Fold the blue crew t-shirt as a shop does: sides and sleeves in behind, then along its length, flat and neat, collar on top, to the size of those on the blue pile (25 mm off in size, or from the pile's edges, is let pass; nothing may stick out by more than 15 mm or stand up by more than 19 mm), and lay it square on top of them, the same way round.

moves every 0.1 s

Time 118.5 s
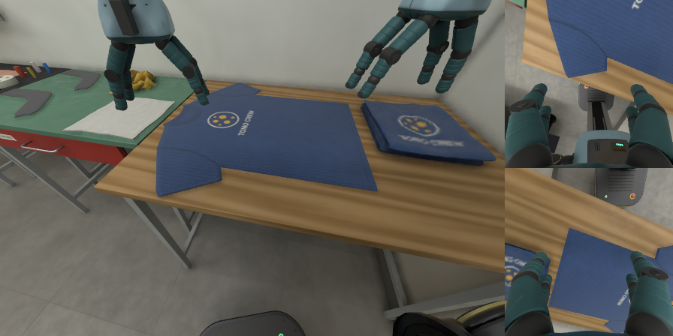C545 R559521328500600500401500486112t519434631i519566631m481566631r481434631e599498271 L463528331500600500599500514112t519566631i519434631m481434631r481566631e426492266

R499499499 L499500499
B502502495
B509509482
B518517466
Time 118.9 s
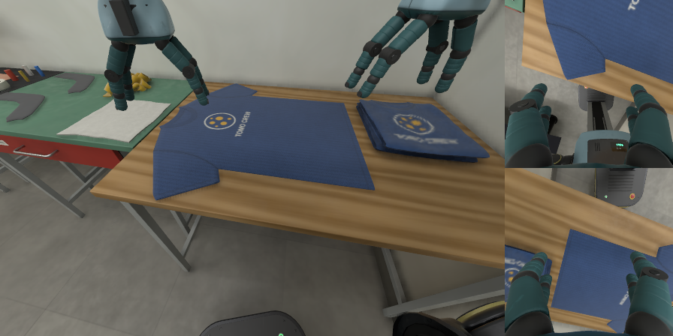C545 R559521328499600500401499486112t519434631i519566631m481566631r481434631e598498273 L463527331500600500599500514112t519566631i519434631m481434631r481566631e426492266

R497500501 L497501501 B526523451
B531528441
B534531435
B534531435
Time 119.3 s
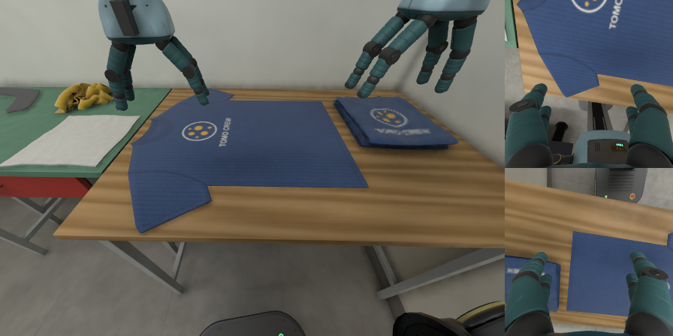C545 R559521328500600500401500486112t519434631i519566631m481566631r481434631e599498271 L463528331500600500599500514112t519566631i519434631m481434631r481566631e426492267

B532528439
B526523449
B519517463
B510510480
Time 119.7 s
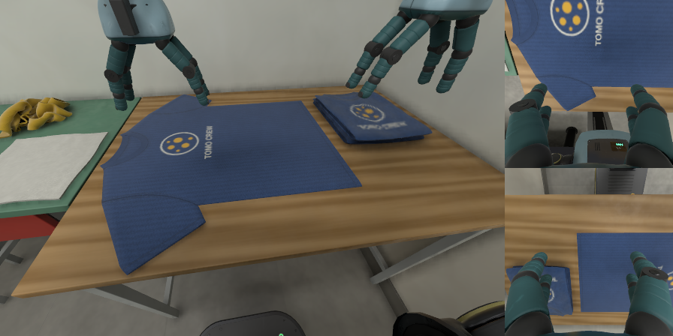C545 R559521328500600500401500486112t519434631i519566631m481566631r481434631e600498271 L463528331500600500599500514112t519566631i519434631m481434631r481566631e427492265

hold
hold
hold
hold
